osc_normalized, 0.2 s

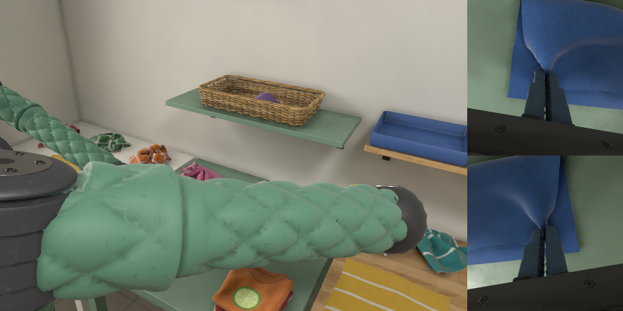R 596 -51 827, 21 13 -97, 1 -99 -13, 5. L 597 124 826, 21 -14 -97, -2 -99 14, 4. Base. Camera -31 -546 1558, 77 43 -46, 50 -87 3

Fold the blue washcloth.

[-0.049, 0.000, -0.001, 0.000, 0.000, 0.000, 0.88, -0.043, 0.001, 0.004, 0.000, 0.000, 0.000, 0.89, 0.000, 0.000, 0.000]
